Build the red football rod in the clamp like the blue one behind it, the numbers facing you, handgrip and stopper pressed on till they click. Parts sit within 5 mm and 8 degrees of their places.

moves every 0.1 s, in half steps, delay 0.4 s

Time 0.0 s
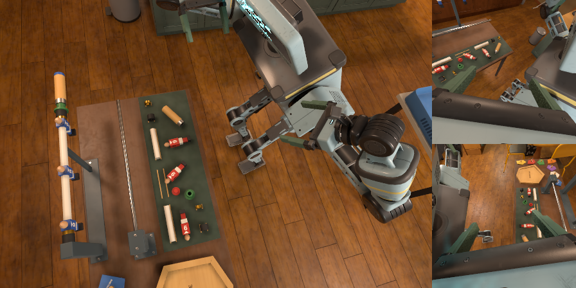C568 R512657393529564429412489454110e476685470 L568659329440567545554492584110e642683280

hold
R500494500 L500496500
R502482500e504480506 L502484500e504484502
R504466502e506462510 L504466502500500502500e508466504
R504452502498500502500e508450510 L504452502e512452506
R502446502e510444506 L502446502e516440510
R500446500e510444506 L500446500e516438512
R500456500e510452506 L500456500e512452506
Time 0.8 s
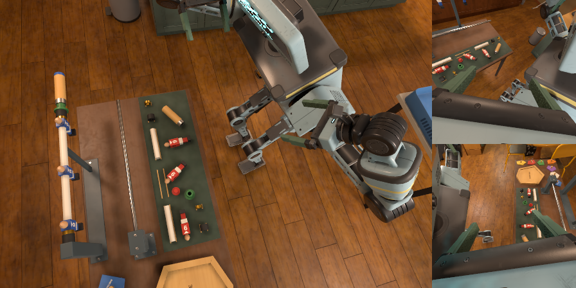C568 R512654393529564429412489454110e476684470 L568657329440566545554492584110e643682281

R500460500e508456508 L500460500e510456504
R500458500500500502500e510456508 L500458500498500502500e512454506
R500460502e510458508 L500460500e512456506
R500466502e510464508 L500466500500500500500e512460504
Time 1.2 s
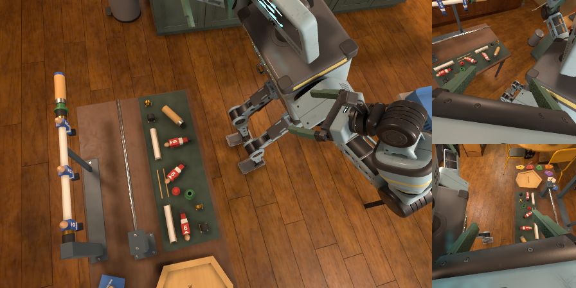C568 R513642393528564428412488454110e478672472 L569645330440566545554492584110e646669283

R498468498e512464510 L498466500e514456504
R496474496500500498500e514466514 L496472498e512458502
R494490498e508486512 L494488498502500498500
R494502498502500498500e502498506 L494500498
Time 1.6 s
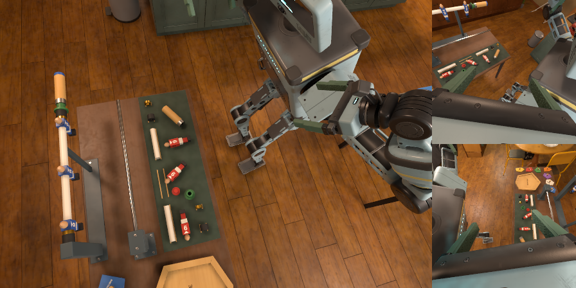C568 R513634393528564429412487454110e480662473 L569637330439566544554493584110e648659284

L496504498500500498500
hold
hold
hold
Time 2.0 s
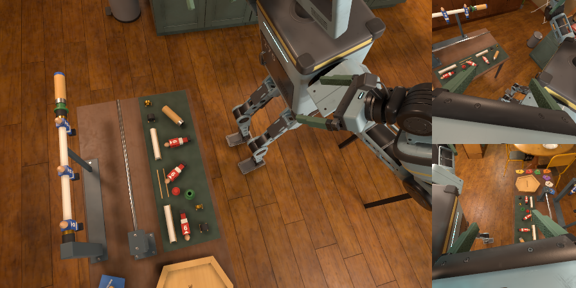C568 R512630393529564429412488454110e482655476 L568632329440566545554492584110e651651285

B500501500
B502504499
R500500500 B504508498
B507512498
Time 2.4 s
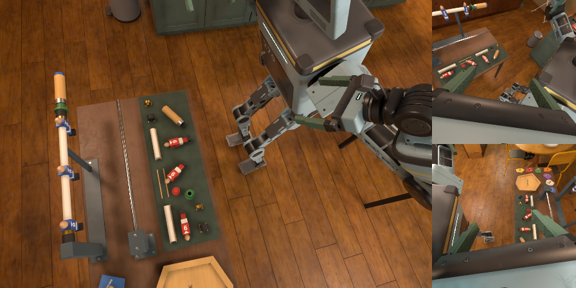C568 R512630393529564429412489454110e482656476 L568632329441567545554492584110e651651285

B509517498
B511521497
B512524495
B514527495
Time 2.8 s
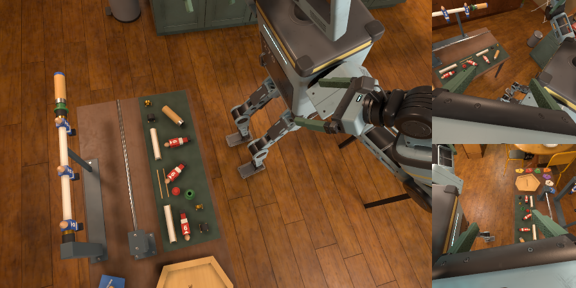C568 R512630392529564429412489454110e482656474 L568632328441567545554492584110e650651283

B516530495
B517532494
B518534494
B519535494
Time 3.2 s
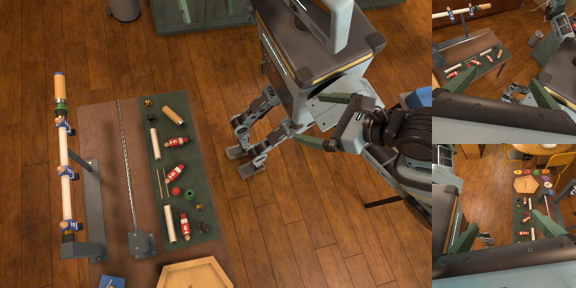C568 R510630381528564429411489455110e482656466 L566632317441567546555492583110e648651273

B519537494
B519538493
B520538493
B520537493
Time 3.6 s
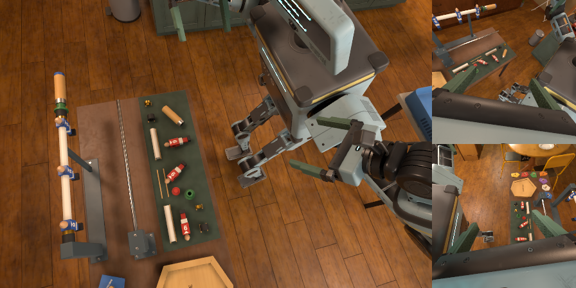C568 R508630368527564428410489457110e482656452 L563632303442567547557492582110e644651256

B519536494
B518534494
B517533494
B516531494
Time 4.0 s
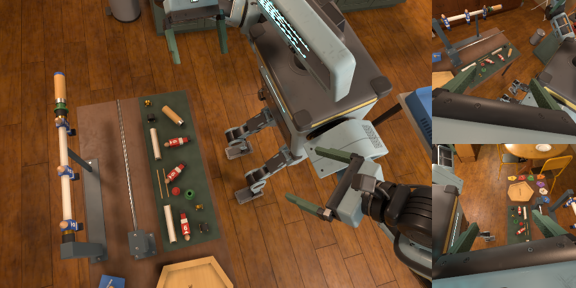C568 R506630349525564428410489459110e481656436 L559632283443567548558492581110e639651237

B515529495
B514525496
B512522496
B509518497
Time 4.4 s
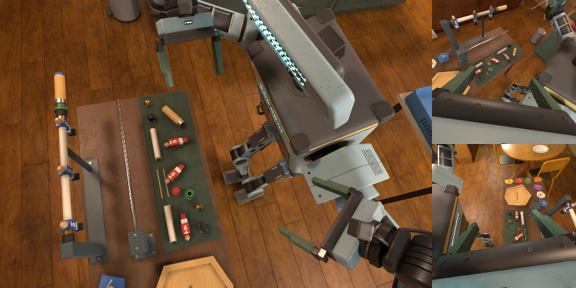C568 R503630334524564427409489461110e480656421 L555632267444567549560492580110e634651219

B507514497
B505510498
B503506499
hold
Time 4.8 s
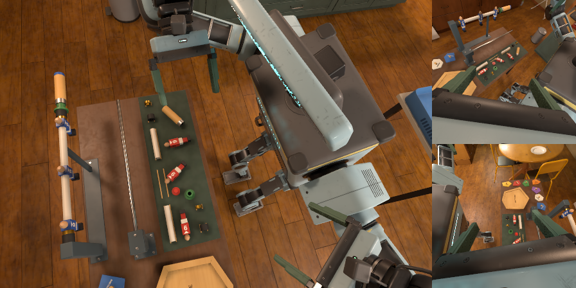C568 R501630323523564427408489462110e478656410 L551632255445567550561492579110e630651206

hold
hold
hold
hold
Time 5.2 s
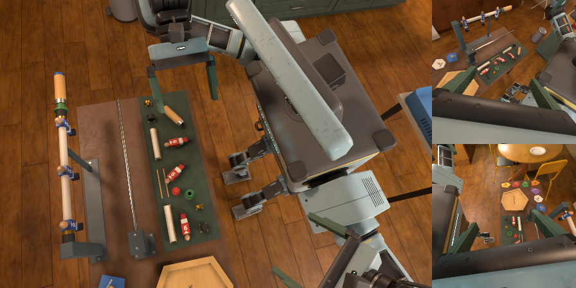C568 R500630319522564427408489462110e478656405 L550632251445567550561492579110e629651200

hold
hold
hold
R494518508504500500460
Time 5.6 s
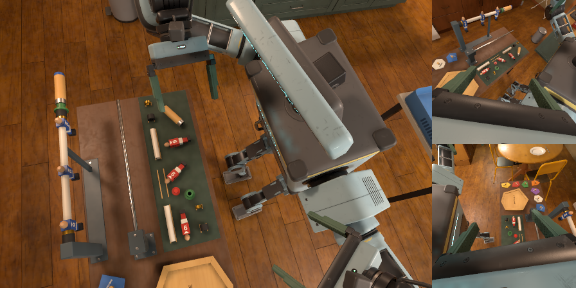C568 R500630320522564427408489462110e478656405 L551632252445567550561492579110e629651200

R486538518506502500460
R477560529510504502460
R473578539514504502461
R469588543516504502500
R467588543516504502500
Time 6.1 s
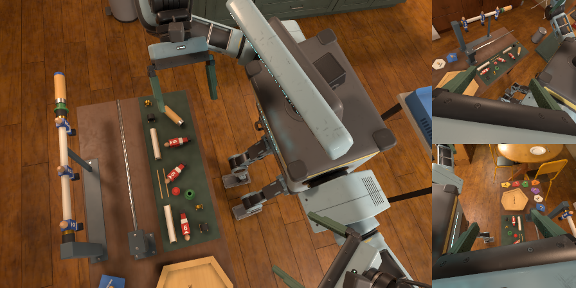C568 R500630320522565427408489462108e478657406 L551632252445567550561492579110e629651200

R467588543516506504500
R469590545516506504500
R469588545516504502500
R467588543516506502500
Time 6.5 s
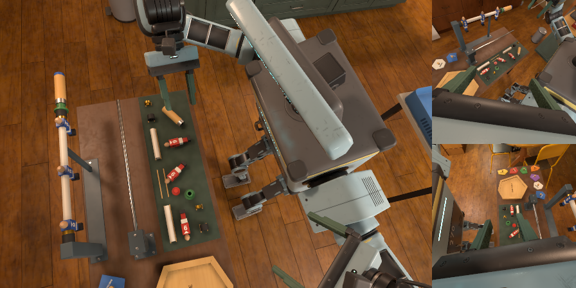C568 R494647328519572433407491464047e479666415 L551632252445567550561492579110e629651200

R467588543516506504500
R467588543516506504500
R469588545518506504500
R469586545516506504500
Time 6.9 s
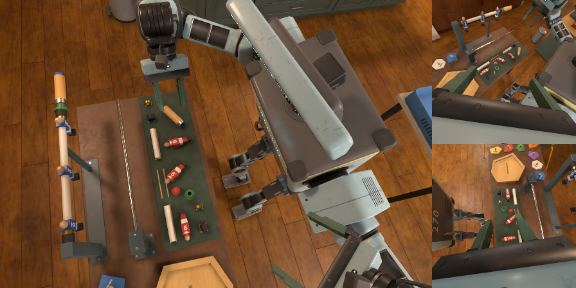C568 R487666338515580441406493467047e482676426 L551632252445567550561492579110e629651200

R467586545516506504500
R467586543516506502500
R471582541514506502500
R473572537512504504500
